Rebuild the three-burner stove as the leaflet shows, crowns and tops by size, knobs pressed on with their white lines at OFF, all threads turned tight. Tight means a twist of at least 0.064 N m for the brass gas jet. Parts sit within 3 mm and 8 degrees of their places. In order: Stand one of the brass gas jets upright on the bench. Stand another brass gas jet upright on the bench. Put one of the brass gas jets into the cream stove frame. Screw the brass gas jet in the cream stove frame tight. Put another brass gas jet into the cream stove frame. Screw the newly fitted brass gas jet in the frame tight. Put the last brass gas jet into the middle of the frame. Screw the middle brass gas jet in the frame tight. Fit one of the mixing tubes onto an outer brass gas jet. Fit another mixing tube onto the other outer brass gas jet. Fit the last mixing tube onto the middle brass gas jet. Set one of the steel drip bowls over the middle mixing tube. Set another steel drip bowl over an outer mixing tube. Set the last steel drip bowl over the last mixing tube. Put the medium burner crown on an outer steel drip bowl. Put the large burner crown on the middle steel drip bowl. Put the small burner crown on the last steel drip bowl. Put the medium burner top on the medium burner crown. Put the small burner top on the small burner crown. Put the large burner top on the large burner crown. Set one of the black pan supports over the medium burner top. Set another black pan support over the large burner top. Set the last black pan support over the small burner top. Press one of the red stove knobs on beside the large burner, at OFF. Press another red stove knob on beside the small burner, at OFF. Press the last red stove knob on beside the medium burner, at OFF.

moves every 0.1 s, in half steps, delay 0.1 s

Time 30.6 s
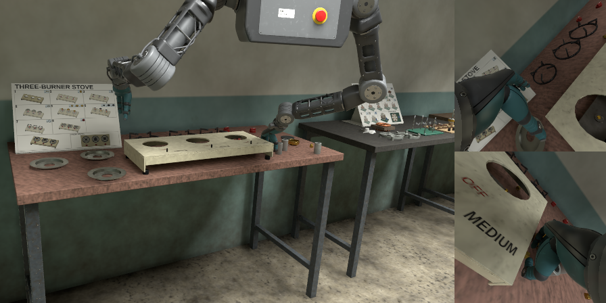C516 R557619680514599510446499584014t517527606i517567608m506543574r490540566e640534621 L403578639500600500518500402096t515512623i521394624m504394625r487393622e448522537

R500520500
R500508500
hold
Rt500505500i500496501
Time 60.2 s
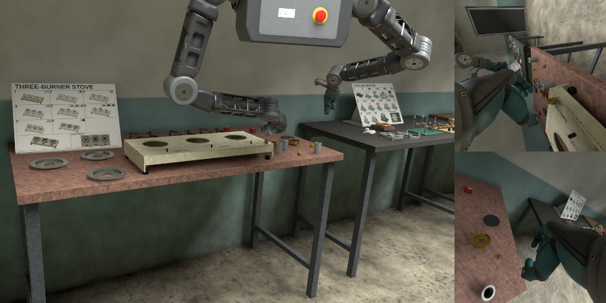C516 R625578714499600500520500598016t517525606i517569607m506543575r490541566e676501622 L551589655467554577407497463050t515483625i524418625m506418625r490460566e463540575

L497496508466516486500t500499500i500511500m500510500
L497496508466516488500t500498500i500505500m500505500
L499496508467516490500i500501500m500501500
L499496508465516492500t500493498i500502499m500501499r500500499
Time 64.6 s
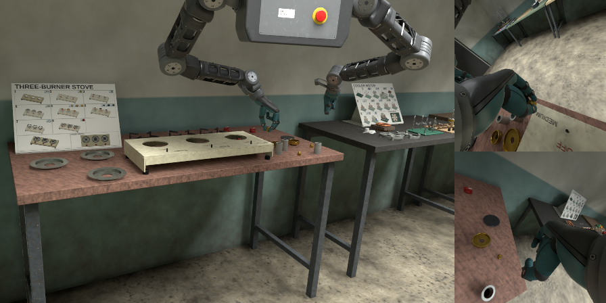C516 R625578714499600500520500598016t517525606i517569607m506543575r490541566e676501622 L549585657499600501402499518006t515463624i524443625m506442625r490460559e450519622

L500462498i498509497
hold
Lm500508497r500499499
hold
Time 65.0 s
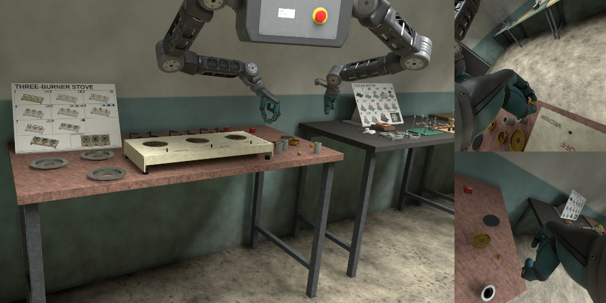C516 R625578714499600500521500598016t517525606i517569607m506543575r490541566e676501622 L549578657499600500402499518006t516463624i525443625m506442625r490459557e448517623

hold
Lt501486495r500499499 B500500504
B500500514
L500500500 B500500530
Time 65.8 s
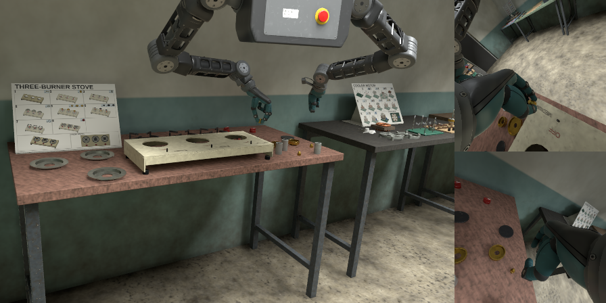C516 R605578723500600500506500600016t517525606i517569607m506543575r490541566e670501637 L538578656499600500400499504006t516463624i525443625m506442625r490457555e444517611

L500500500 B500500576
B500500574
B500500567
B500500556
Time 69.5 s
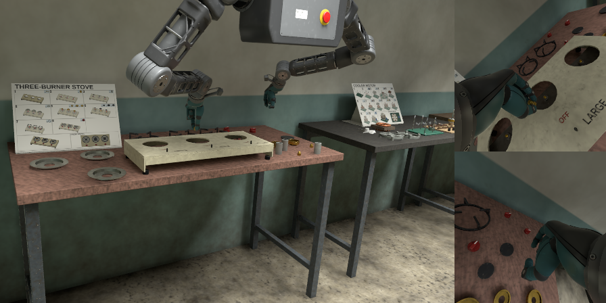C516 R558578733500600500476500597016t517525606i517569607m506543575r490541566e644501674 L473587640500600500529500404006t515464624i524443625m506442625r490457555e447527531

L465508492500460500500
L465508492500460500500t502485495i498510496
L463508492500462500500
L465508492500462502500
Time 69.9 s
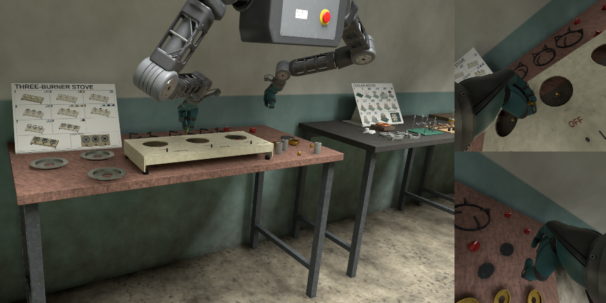C516 R558578733500600500476500597016t517525606i517569607m506543575r490541566e644501674 L466588638500600500555500416006t515465624i523444625m506442625r490457555e452530530

L465508492498460502500e519512506
L465508492498460500500
L463506492500460500500
L465506492500460500500
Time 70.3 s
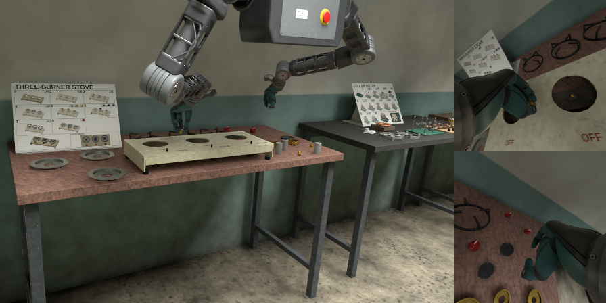C516 R558578733500600500476500597016t517525606i517569607m506543575r490541566e644501674 L459590636500600500575500434006t515464624i524444625m506442625r490457555e456532531

L465508492500460502500
L463508494500460500500
L463508492500460500500
L465508490500462500500
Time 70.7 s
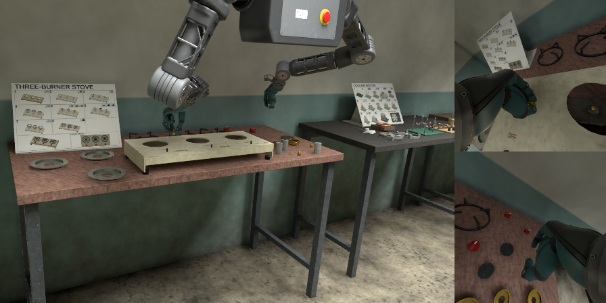C516 R558578733500600500476500597016t517525606i517569607m506543575r490541566e644501674 L451591635500600501590500457006t515464624i524444625m506442625r490457555e461535533

L465508492498462502500
L465508492498460500500e513510525
L465506494500460500500
L463506492500460500500
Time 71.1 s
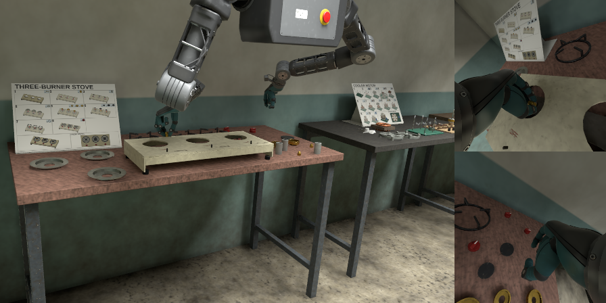C516 R558578733500600500476500597016t517525606i517569607m506543575r490541566e644501674 L444593633500600500599500483006t515464624i524444625m506442625r490457555e465537537

L465506492500460502500
L467510494500460500500
L471514493500462500500m500506498
L473518495500462500500
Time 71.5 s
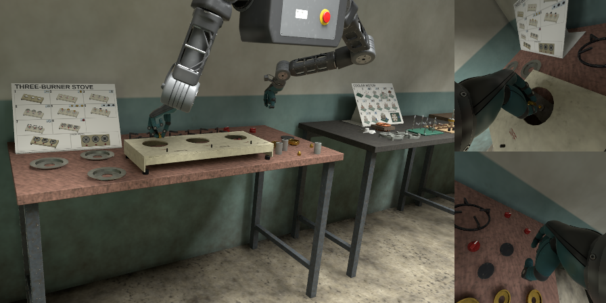C516 R558578733500600500476500597016t517525606i517569607m506543575r490541566e644501674 L437595631500600501599500511006t515464624i524444625m506442625r490457555e468539542

L484524498500464502500
L492528499500470500500
L498520498498482500500
L498508498
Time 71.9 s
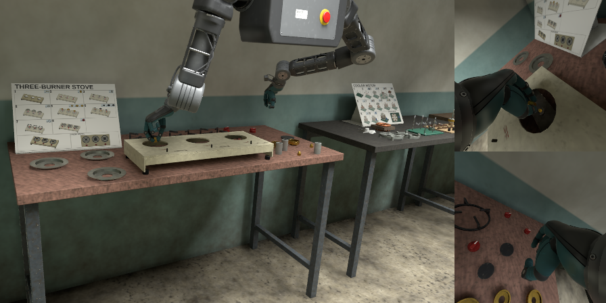C516 R558578734500600500476500597016t517525606i517569607m506543575r490541566e644501674 L434599630500600501594500535006t515464624i524444625m506442625r490457555e472541549

hold
hold
L500516502
L500532504
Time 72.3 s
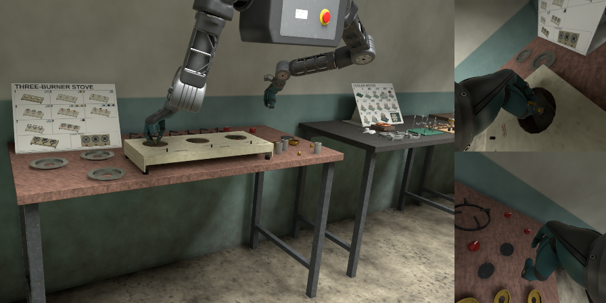C516 R558578733500600500476500597016t517525606i517569607m506543575r490541566e644501674 L433600630500600500593501538006t515464624i524444625m506442625r490457555e472541550

L502534502
L502522502
L500516500e496500502
L500514500e494498503
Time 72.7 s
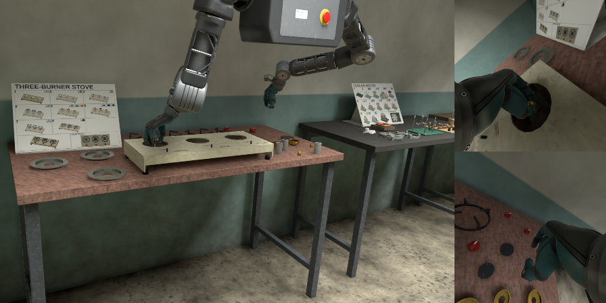C516 R558578733500600500476500597016t517525606i517569607m506543575r490541566e644501674 L434607630500600500593501538006t515464624i524444625m506442625r490457555e473541552

hold
hold
hold
hold
L502506498500514500500
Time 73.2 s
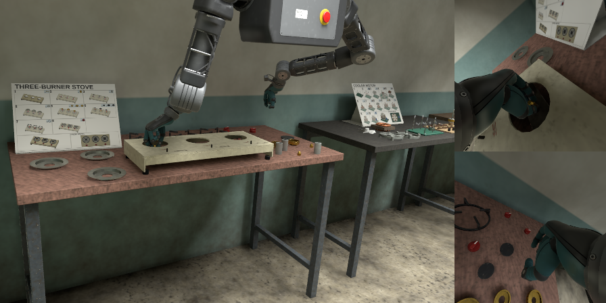C516 R558578733500600500476500597016t517525606i517569607m506543575r490541566e644501674 L433607631499600500593501538006t515464624i524444625m506443625r490457555e473541552

L502506498500534500500
L502506498500566500500t503486495
L500506498500592500500
L500504496500608500500e421460411
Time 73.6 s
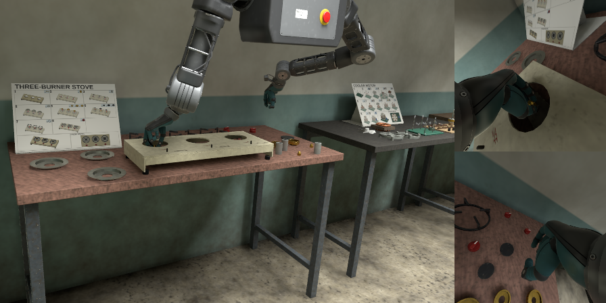C516 R558578734500600500475500597016t517525606i517569607m506543575r490541566e644501674 L434607631499600500599501516006t515464624i524444625m506443625r490457555e469540546

L500504496500610500500
L502504498500610500500t501487496i498509496m500504498
L502506498500610500500t501484495i499507498m500505498e406430453
L504506496500612498500
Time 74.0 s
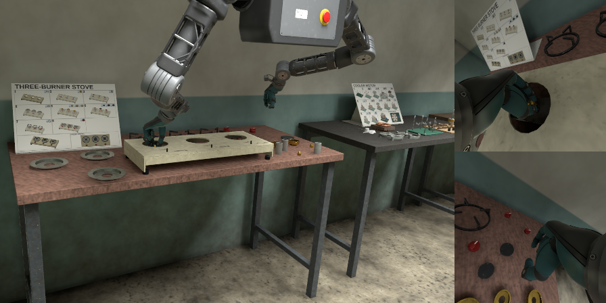C516 R558578733500600500475500597016t517525606i517569607m506543575r490541566e644501674 L433607631499600500584501446006t516465624i524444625m506443625r490457555e454531530

L502506496500610498500
L502504496500594498500
L502504496500578498500
L502506496500570498500
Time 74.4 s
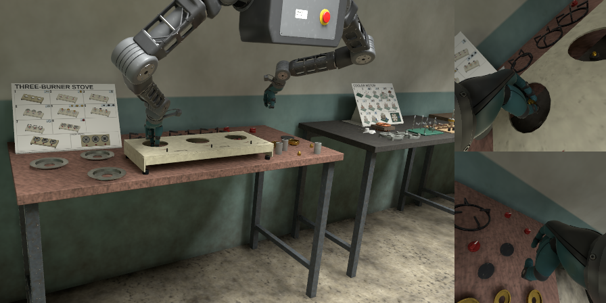C516 R558578733500600500476500597016t517525606i517569607m506543575r490541566e644501674 L434607631499600500527500404005t516463624i525443626m506442625r490457555e436516528

L500506496500560500500
L498506496500550500500
L498506496500540500500
L496506496498536500500
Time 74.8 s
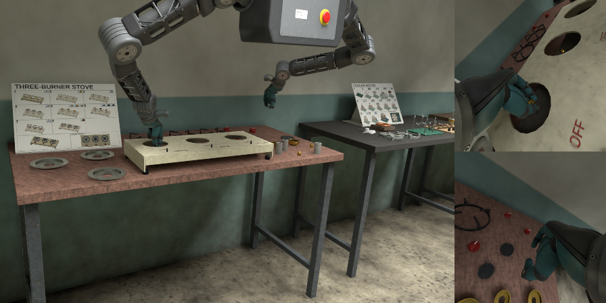C516 R558578733500600500476500597016t517525606i517569607m506543575r490541566e644501674 L434607631499600501486500401005t517462624i525443626m506442625r490457555e424504537

L498506496498534500500e491488527
L498506496498536500500
L502506496500536500500e515528494
L502504496500536500500
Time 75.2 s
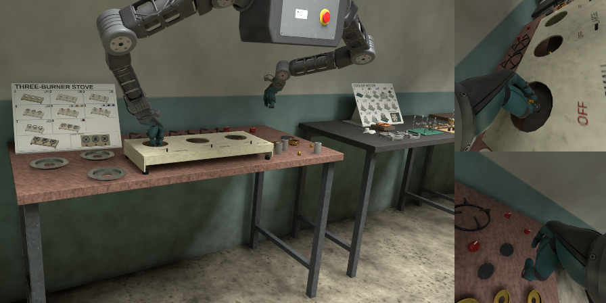C516 R558578734500600500476500597016t517525606i517569607m506543575r490541566e644501674 L433607631499600500463500407005t517462624i525442626m506442625r490457555e421500543

L502506496498546500500e522540501
L500506496498572500500t499488495i497509496m500507496
L500506496498596500500
L500504496500608500500
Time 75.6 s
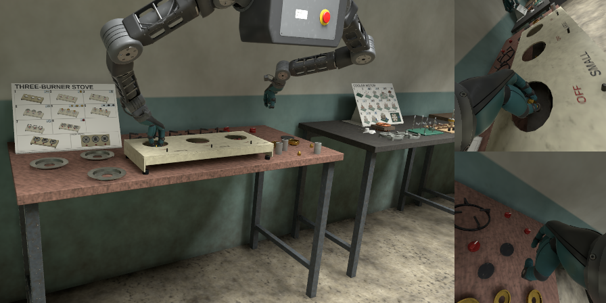C516 R558578733500600500476500597016t517525606i517569607m506543574r490541566e644501674 L434607631499600500434499425005t517461623i525442626m506442625r490457555e425506544

L500504496498612500500
L500504496498612500500
L498504498498612500500
L498504498498610500500e530498603
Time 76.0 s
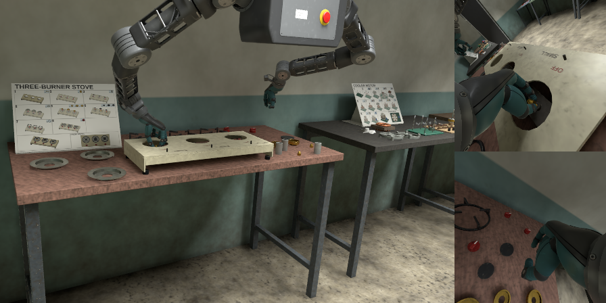C516 R558578734500600500476500597016t517525606i517569607m506543574r490541566e644501674 L434607631499600501401499489005t516462623i525442625m506442625r490457555e428510561

L498504498498600502500
L500504498498578502500
L502504498498550500500
L502502500498524500500
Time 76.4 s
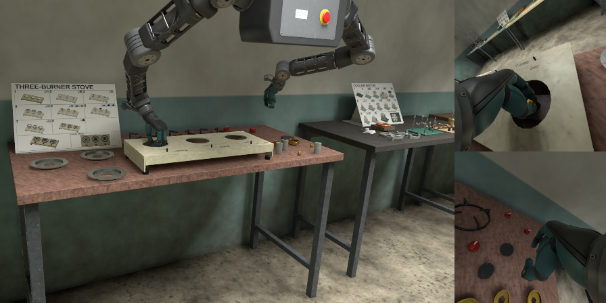C516 R558578734500600500476500597016t517525606i517569607m506543574r490541566e644501674 L434607631499600501415499552005t516462623i525442625m506442625r490457555e433509577

hold
hold
hold
Lt500489497i498507498m500505498
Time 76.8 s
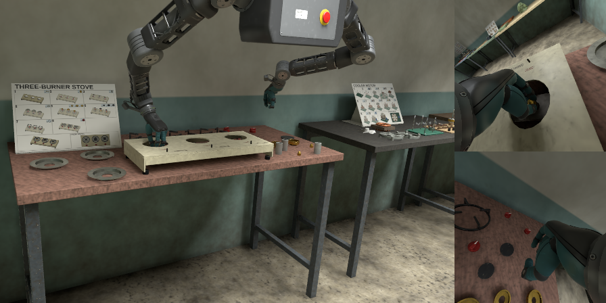C516 R558578733500600500476500597016t517525606i517569607m506543575r490541566e644501674 L434608631499600500421499561005t516462623i525442625m506442625r490457555e434509579

Lt500495499i499503499m500502499
L502500500t500501500i500499500m500499500
Lt500502500i500497500m500497500
Lt500504499i500496500m500495500
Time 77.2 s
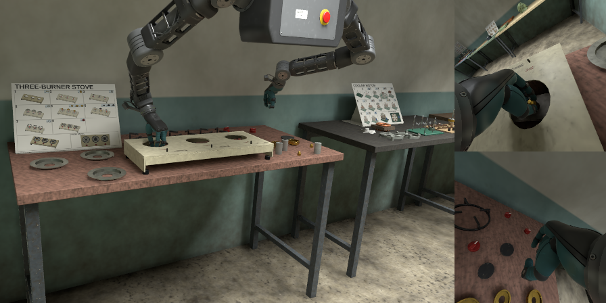C516 R558578733500600500476500597016t517525606i517569607m506543575r490541566e644501674 L434608631499600500421499561008t516464624i525441626m505442625r490457555e434509579

Lm500496500
Lm500498500
Lt500501500i500498500r500501502
Lt499501501m500499501r500501505
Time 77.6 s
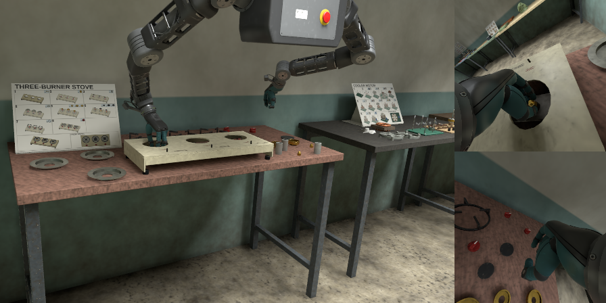C516 R558578733500600500476500597016t517525606i517569607m506543575r490541566e644501674 L434608631499600500421499561015t516467623i525438626m506438625r490457555e434509579

L500504500500488500500t499502501i499498500m501499501r500502508
L500506498500470500500t499502501i499499500r500502506
L500506498500440500500r500501505
L500504498502414500500r500500503e474502435
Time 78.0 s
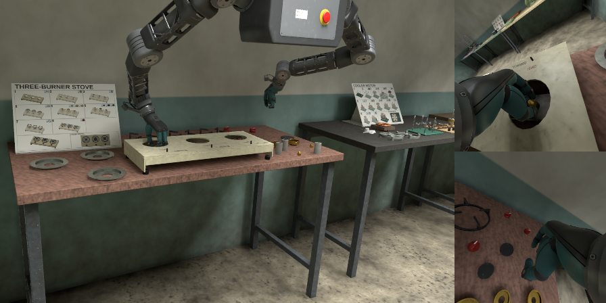C516 R558578734500600500476500597016t517525606i517569607m506543574r490541566e644501674 L434608631499600500413499550018t515469624i524436626m506436626r490460563e434510578

L500500498502396500500
L500500498502390500500
L500500500502390498500r500500501
L500500500502390498500e480490400
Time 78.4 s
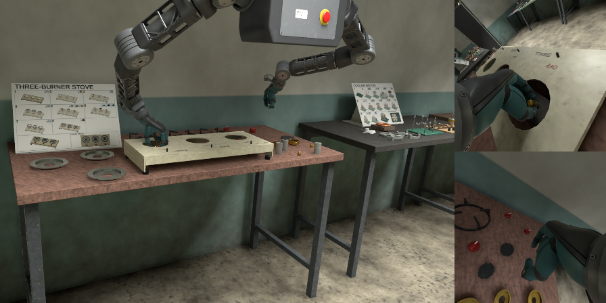C516 R558578733499600500475500597016t517525606i517569607m506543575r490541566e644501674 L434609631498600500402498482019t515470624i524436626m507436626r490459565e429510562

L500498500502392500500
L502498500502394500500
L502500500502410500500
L502500502502432500500
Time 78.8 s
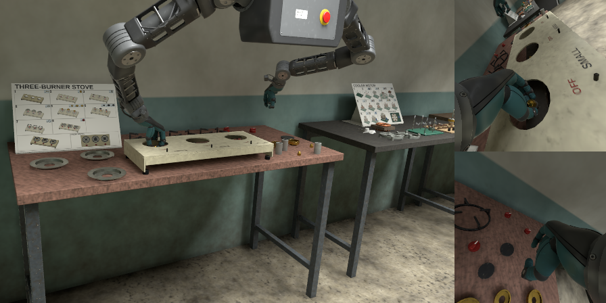C516 R558578733499600500475500597016t517525606i517569607m506543575r490541566e644501674 L434609631499600499439499421019t515470624i524436626m507436626r490459566e426508544

L500498502502450500500e488480483
L502498502502456500500
L502500500502456500500e505502477
L504500500502456498500
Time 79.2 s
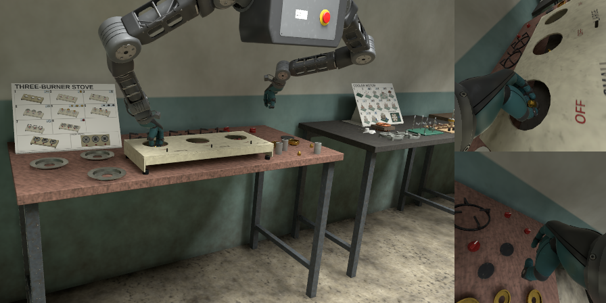C516 R558578733500600500476500597016t517525606i517569607m506543575r490541566e644501674 L433609631499600500470499405019t515470624i524436626m507436626r490459566e424504539

L504502498502456498500
L500500500500450500500
L498500502500442502500
L500500502500436502500
